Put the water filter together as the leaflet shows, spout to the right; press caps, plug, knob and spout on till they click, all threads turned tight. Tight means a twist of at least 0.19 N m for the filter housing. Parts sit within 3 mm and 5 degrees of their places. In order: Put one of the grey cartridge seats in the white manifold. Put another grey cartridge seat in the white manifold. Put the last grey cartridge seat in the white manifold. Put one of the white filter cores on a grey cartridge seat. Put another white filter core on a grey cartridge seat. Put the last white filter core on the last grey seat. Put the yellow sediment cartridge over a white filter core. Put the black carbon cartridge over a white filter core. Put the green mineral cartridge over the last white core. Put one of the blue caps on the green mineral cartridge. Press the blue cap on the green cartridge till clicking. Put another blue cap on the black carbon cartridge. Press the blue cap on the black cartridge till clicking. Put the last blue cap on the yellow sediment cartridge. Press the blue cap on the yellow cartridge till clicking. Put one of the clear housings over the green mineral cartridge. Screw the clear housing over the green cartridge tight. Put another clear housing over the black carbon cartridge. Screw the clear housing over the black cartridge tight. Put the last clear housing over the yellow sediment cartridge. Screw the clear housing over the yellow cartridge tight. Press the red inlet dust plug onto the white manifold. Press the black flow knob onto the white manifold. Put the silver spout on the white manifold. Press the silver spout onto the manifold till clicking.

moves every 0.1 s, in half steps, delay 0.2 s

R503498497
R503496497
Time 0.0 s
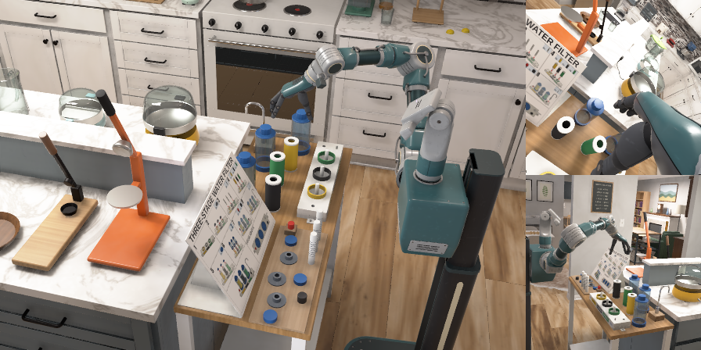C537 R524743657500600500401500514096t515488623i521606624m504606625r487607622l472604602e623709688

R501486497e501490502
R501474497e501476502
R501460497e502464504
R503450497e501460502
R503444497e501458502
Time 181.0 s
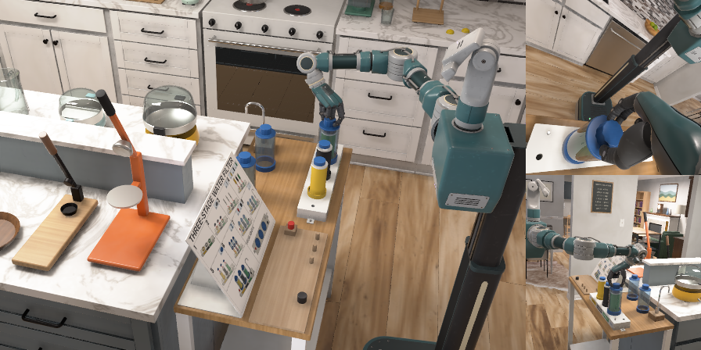C537 R562776705501600499577499437038t515520625i524573626m506573626r490540566l478539559e618721706

R501500497501518502500t502525493i498489497m500487495r500500498l501500498
R501498497501550502500t504540485i497481494m499480492r500500497
R503498497500586500500t505543482i497478493m499477491r500500497l501500497
R503496497500608500500t505543482i497477493m499476491r500500497
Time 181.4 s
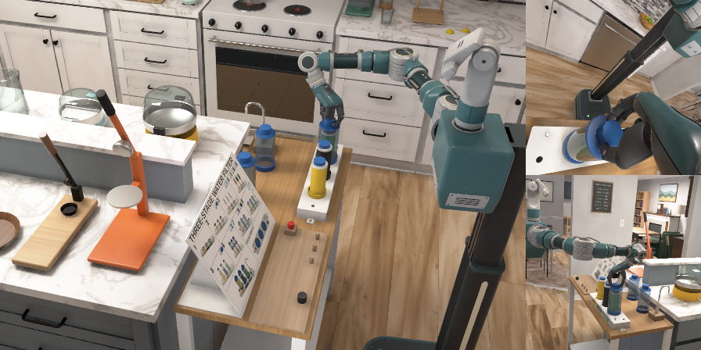C537 R562776705500600500571500429034t515522624i524571625m506572625r490540565l479539558e619721706

R503496497500614500500r500500497l500500498
R503496497501614502500r500500497l500500498
R503496497501614502500r500500497l500500498
R500496496501614502500
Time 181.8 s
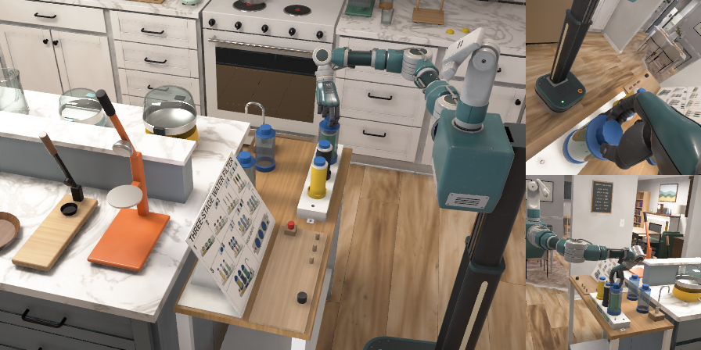C537 R562776705501600500496500400033t515523624i524570625m506571626r490540561l479540555e636722708

R501496497501614502500t505543481m500477490r500501497l500501498
R501496497501612502500
R501496497501610502500
R500496496501592502500r499501499l500501498
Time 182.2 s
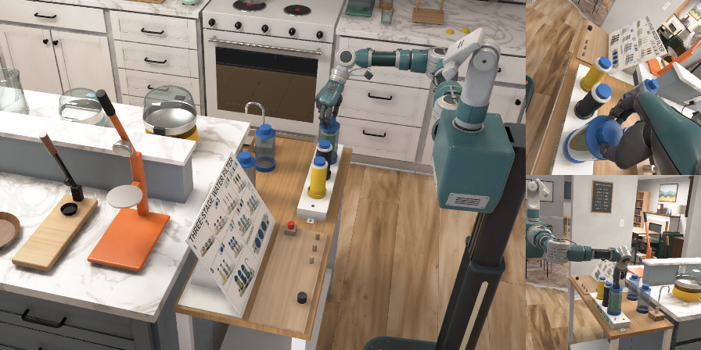C537 R562776705501600500433500426033t515522624i525570625m506571626r491540558l479540553e651721707

R500496496501574502500
R500496496501562502500
R501496497501560502500r500501499
R500496496500558500500
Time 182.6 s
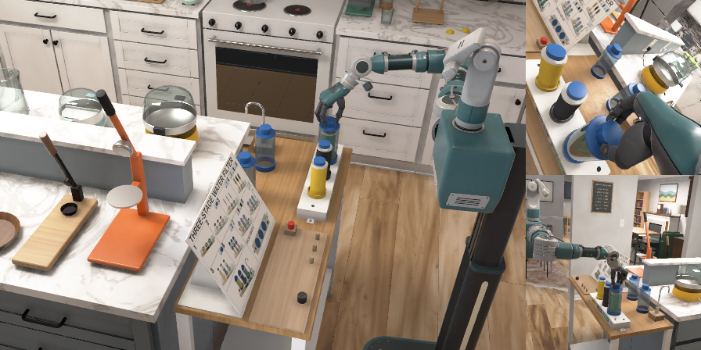C537 R562776704500600500403500477033t514522624i525570625m507571626r490541557l478541551e664718704

R500496496500560500500
R501496497500560500500
R501496497500560500500
R501496497500560500500e488536507
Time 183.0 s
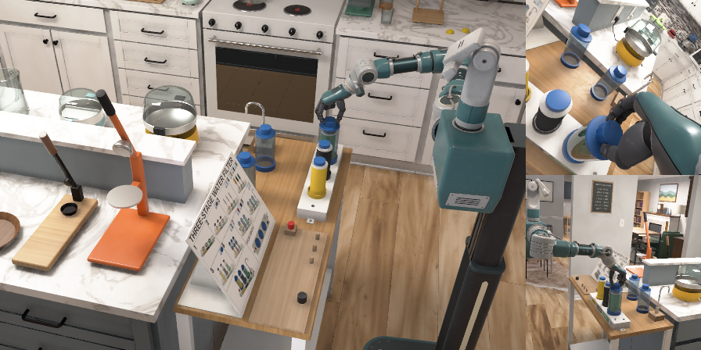C537 R562776705500600500402500517033t514522624i525569625m507571626r490542556l478541551e667716703

R501496497500560500500
R501496497501560502500t509543481r500501499
R502496499500560500500
R502496499500560500500
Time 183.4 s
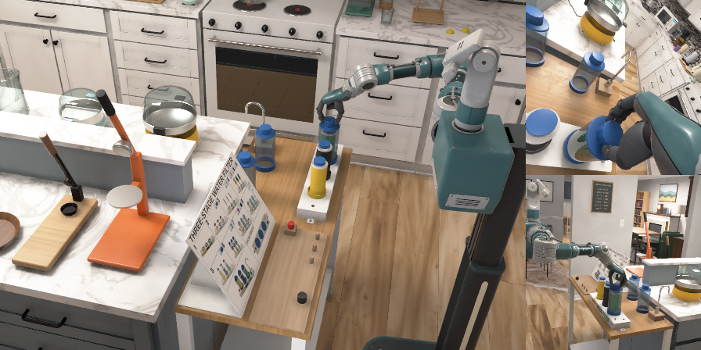C537 R562776704500600500416500555032t510523624i525569625m507571626r490542556l478541551e665720704

R502496499502558499500t513543481
R504498498500496500500
Rt516544481
hold
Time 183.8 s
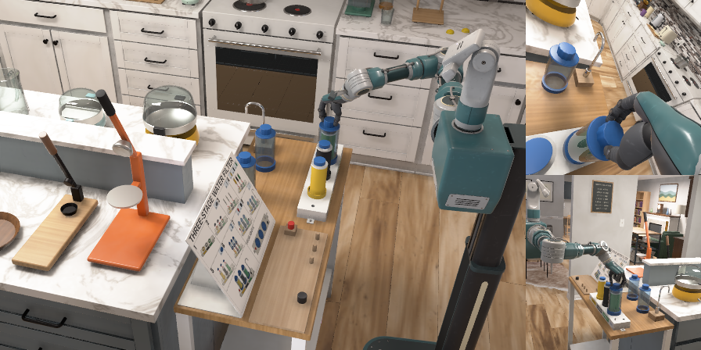C537 R561776704500600501442499582032t507523624i525568625m508572626r490543556l478541551e657721706

hold
R500498496
hold
R501498497500516500500t513544480i496478492
R501498497500536500500
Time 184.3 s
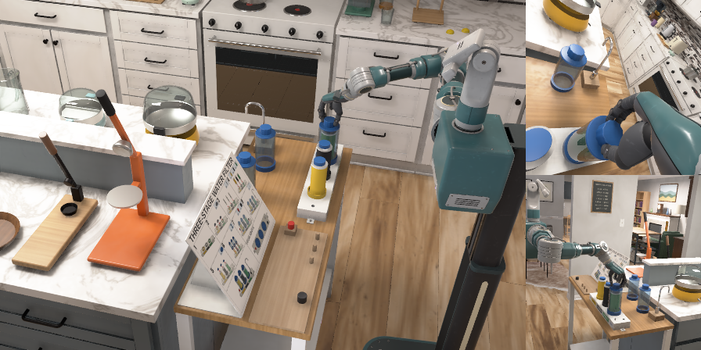C537 R562776705500600500431500573033t513522624i525569626m507571626r490543556l478541551e660720705

R500498496502550499500
R501498497500496500500
Rt520544480m497475490
hold
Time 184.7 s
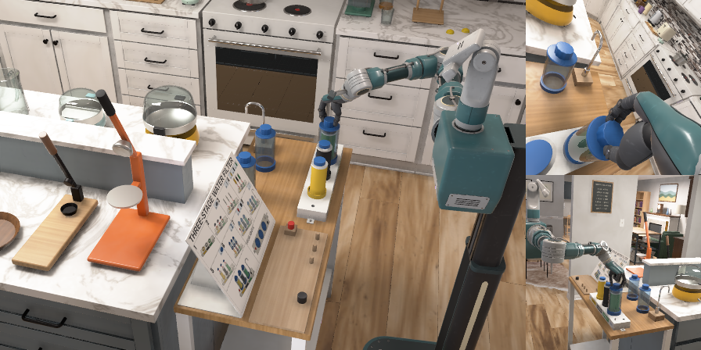C537 R561776704499600500446500584032t508523624i526568625m508572626r490543556l478541551e655721706

hold
hold
Rt515539484i496482494m498479492
Rt507517496i498492498m499491497
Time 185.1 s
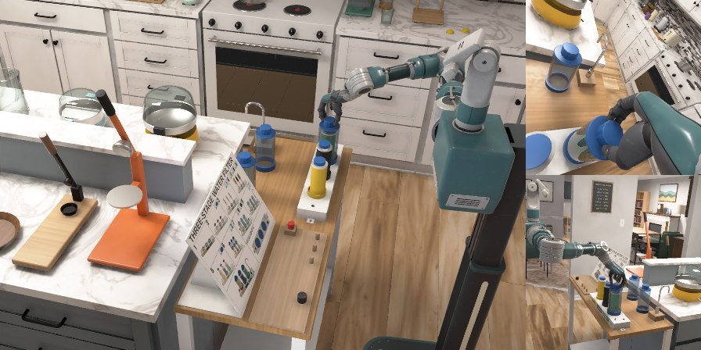C537 R561776705500600500437500577032t511522624i525569625m508571626r490543556l478541551e658720706

Rt500499500i500501500m500500501
Rt500499500i500501500m500501500
Rt501499500i500502500m500502500
R503498497t501499500i500502500m500502499
R503488497t501496500i500504500m500504500r500500501
R501474497t503491500i499509500m499508500r500499502l501498503
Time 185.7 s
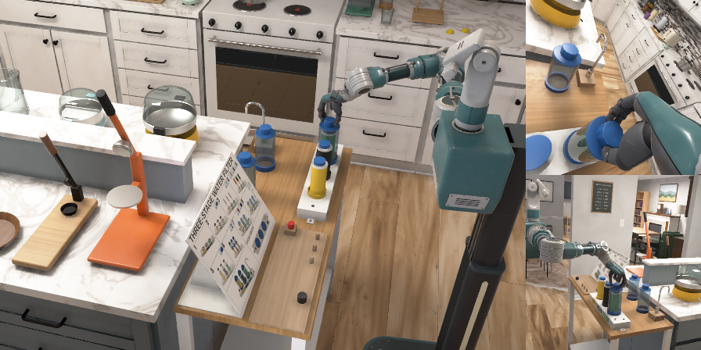C537 R561776705499600500437500578038t511519624i526571625m508574626r490543556l478541551e658720706

R498456496t503491500i499511500m499510500r500498506l500498505
R490450491500494500500t503495500i499507500m499506499r500499504l500499504
R463462475500472500500i499503500m499501499r500499506l500500502
R433484457500448500500r500499505l500500502
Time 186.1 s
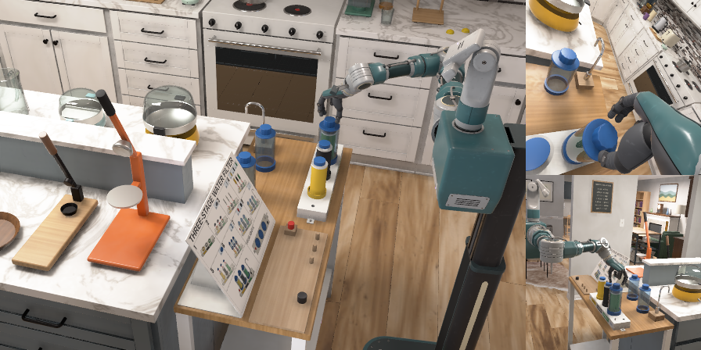C537 R561770704499600499437500578056t514511624i525581625m507583626r490541560l478539554e658720706

R411500447500432500500m500499500
R404506444501426502500t500501500
R402508440501424502500r500500501l501500502
R404510439501424502500
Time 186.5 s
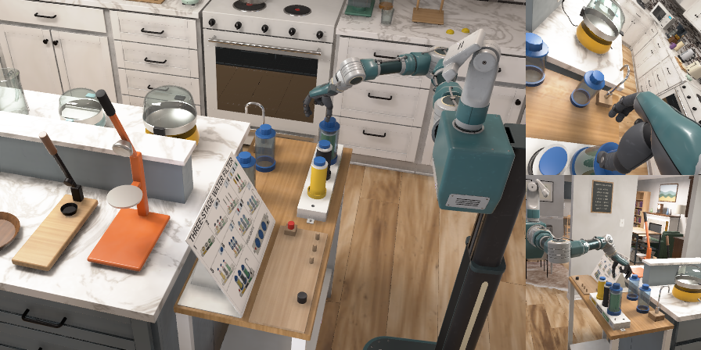C537 R547767696500600499414500551057t515511624i524582625m506583625r490540565l478539557e650721707

R404508439501426502500
R402508440501426502500l500500502e401510493
R402508440501424502500e391508484
R402508440501424502500e389510476
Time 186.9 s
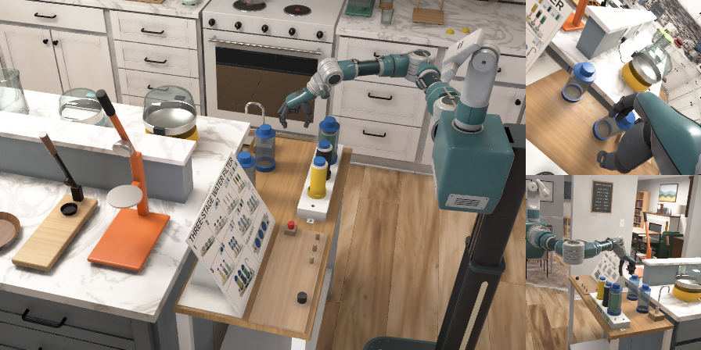C537 R527769685500600500400500501056t515511624i524582625m506582625r490540566l479539558e633724708

R403508442500426500500
R403508442500426500500
R403508442501426502500
R407510442501428502500
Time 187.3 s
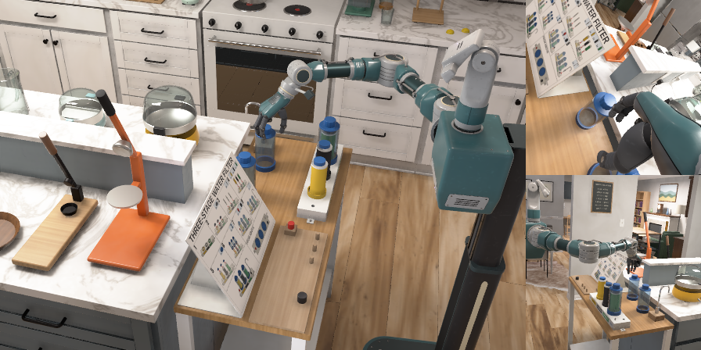C537 R507771674501600500413501451056t515511624i524582625m506582625r490540566l479539560e610726703

R422520451501438502500
R445530463501454502500
R472532482501476502500
R493526494
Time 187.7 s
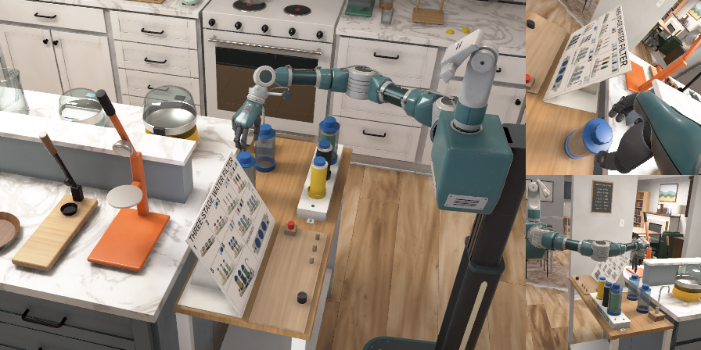C537 R489774664501600500444500417056t515511624i524582625m506582625r490540566l479539560e583729687

R504516500
hold
hold
R500498496500500500500
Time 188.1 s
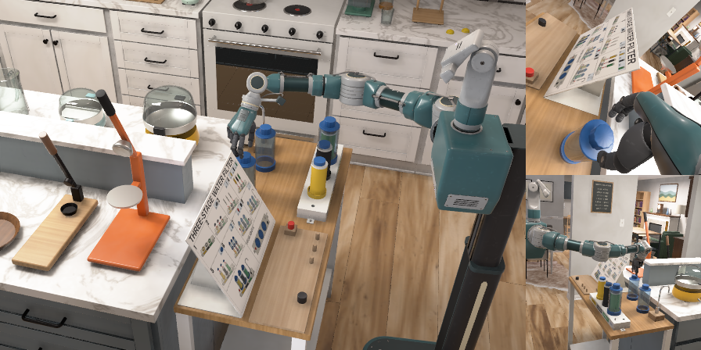C537 R487779663500600500450500413056t515511624i524582625m506582625r490540566l479539560e577732681

hold
hold
hold
hold
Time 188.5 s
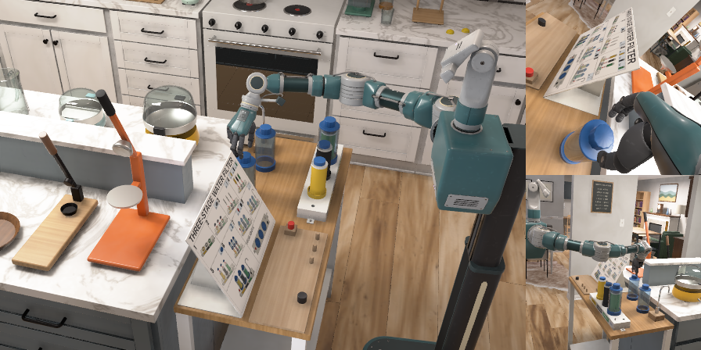C537 R486779662500600500450500413056t515511624i524582625m506582625r490540566l479539560e577732681

R505514498t500503500i500497500m500497500
R505530496t500505500i500495500m500495500
R505536496t500505500i500495500
R503526497t500505500i500495500m500495500e495506493
R503514497t500504500i500495500m500495500
Rt500504500i500495500m500495500
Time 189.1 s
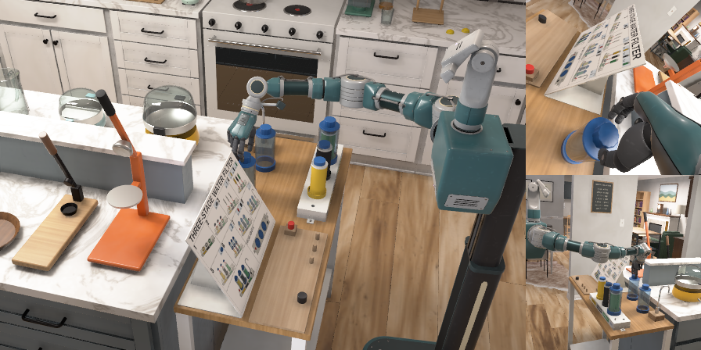C537 R487784662500600500450500413048t515515624i524578625m506578625r490540566l479539560e577734681

Rt500504500i500495500m500496500
Rt500499500i500495500m500496500
Ri500495500m500495500
Rt500505499i499498499m500499499l500500499
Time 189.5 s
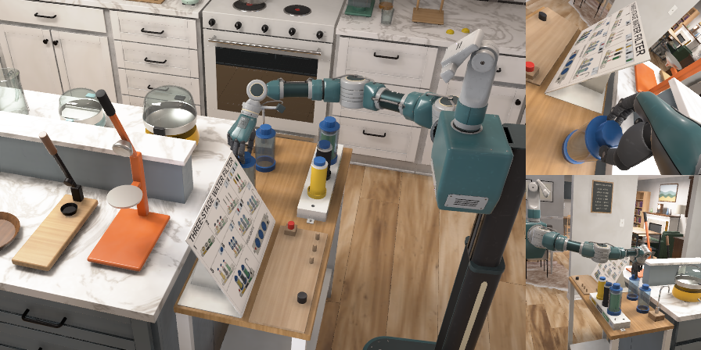C537 R487786662500600500450500413038t515519624i524572625m506573625r490540566l479539560e577734681

Rt501516498i499496499m500497499r500501498l500500498
Rt502524495i499493498m500494498r500500497l501500497
R504498498i499490498m500491497r500500497
Rt502522495i499488498m499489497r500500497l501501497
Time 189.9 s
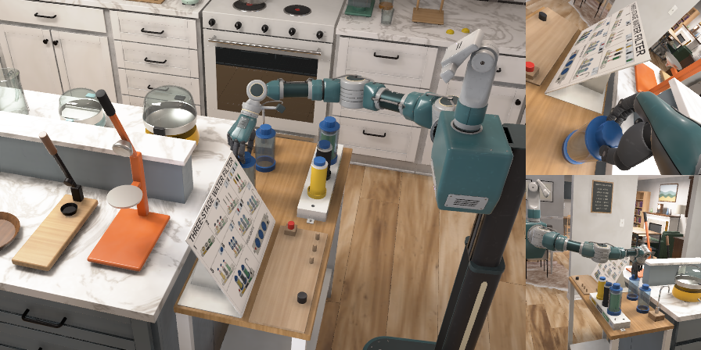C537 R487786662500600500450500413036t515520624i524571625m506571625r490540565l478539559e577734680

R503496497i498488497r500500497
R503486497r500500497l500500498
R505470498500498500500r500500497l500500498
R523442503501490502500
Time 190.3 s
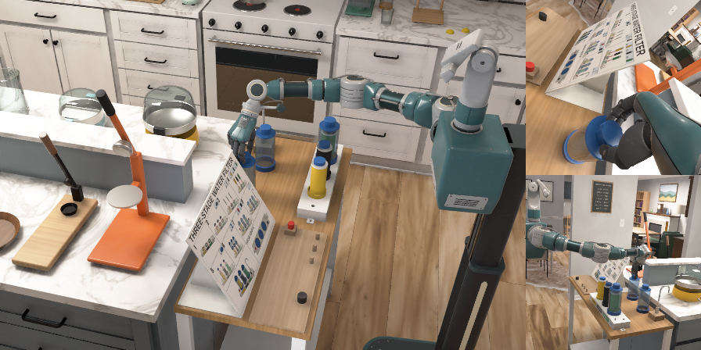C537 R487786662500600500450500413034t515521624i524570626m506571625r490540561l479540555e577734681

R545422509501480502500i499489497r500501497l500501498
R565408513500472500500
R574406516500466500500
R579406516500464500500t501522494r499501499l500501498e528464529
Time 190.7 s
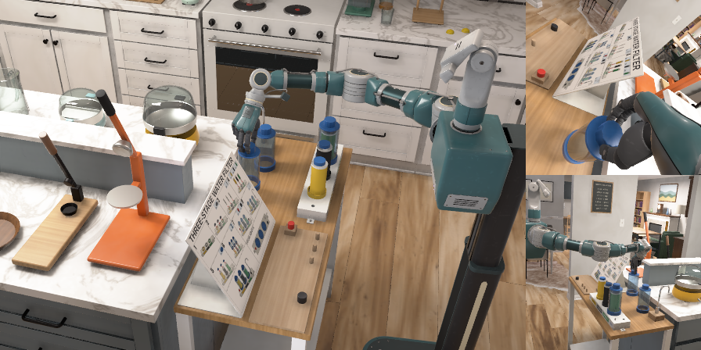C537 R492774664499600500458500409034t515521624i524570625m505571625r491541558l479541553e580731684

R582408517499462498500e526460526
R582408517499462498500
R584410518499462498500r500502499
R589418520500462500500
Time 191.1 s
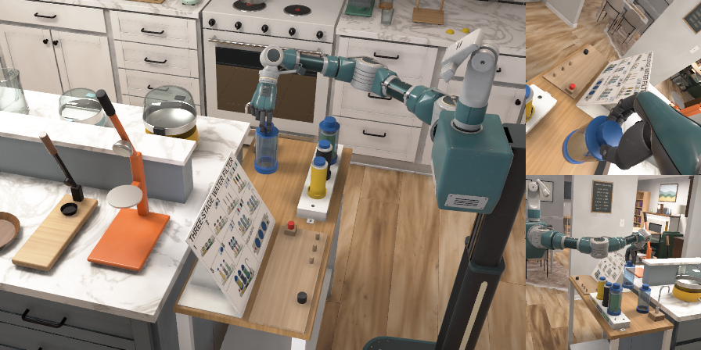C537 R508756668499600500482500402034t514521624i524570625m505571625r490542557l478542551e587724691

R597428521499460498500
R604440522499460498500
R608448523499460498500e553488527
R612460526501462497500e560488528
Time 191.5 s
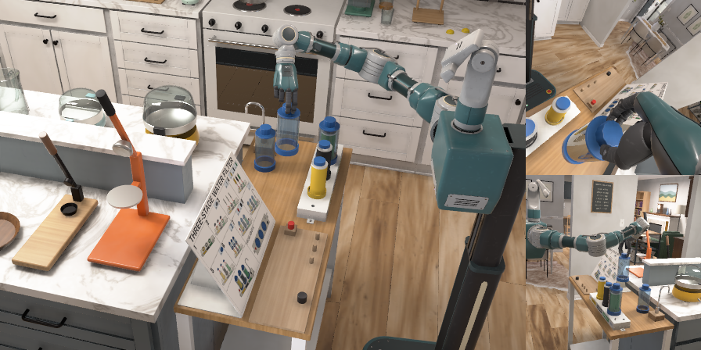C537 R526741672499600500508500400034t514521624i524570625m505571625r490543556l478542551e595719696

R609468525501464497500e571470528
R599484522499468498500e574460524
R584498518499472498500e572460519
R552516510499482498500e550476511
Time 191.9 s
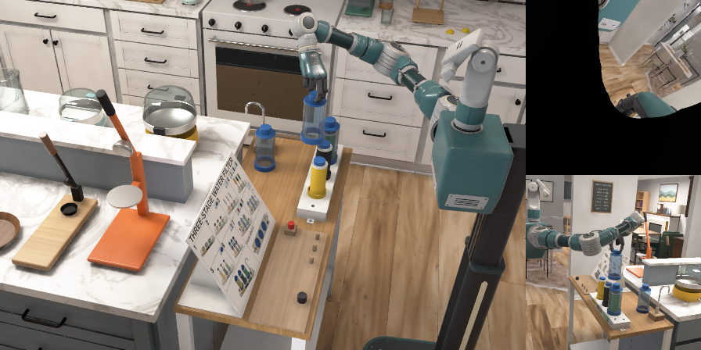C537 R547734678499600500533500406034t514521624i524570625m505571625r490543556l478542551e607716702

R522522501
R504518498
R501508497
hold
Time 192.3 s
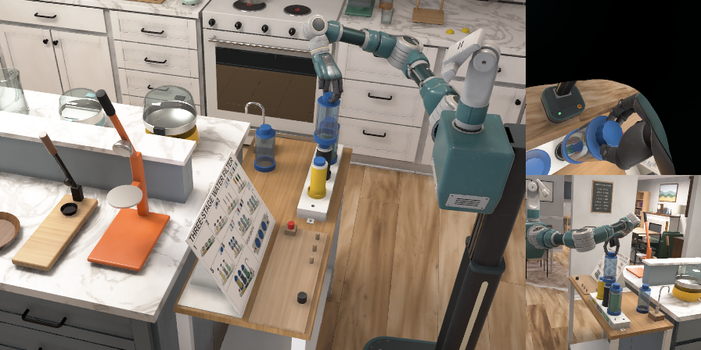C537 R556737680500600499543500410034t514521624i524570625m505571625r490543556l478542551e618710705

hold
R503496497
R500500496
R499510494
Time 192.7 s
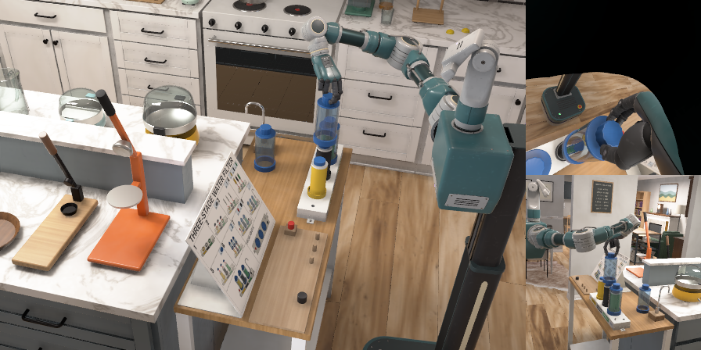C537 R556738680500600499543499410034t514521624i524570625m505571625r490543556l478542551e618711705

R501522493
R502532495
R503538497500496500500
R503538497500484500500
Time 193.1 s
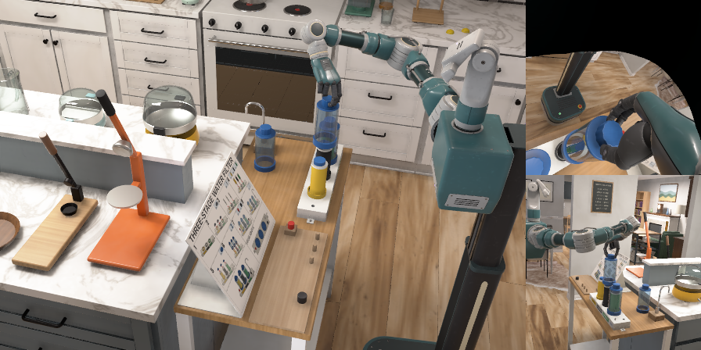C537 R556741679500600499543500410034t514521624i524570625m505571625r490543556l478542551e618711705

R503540497500474500500
R501544497498466501500
R501548497498462501500
R502550499500460500500e478508494
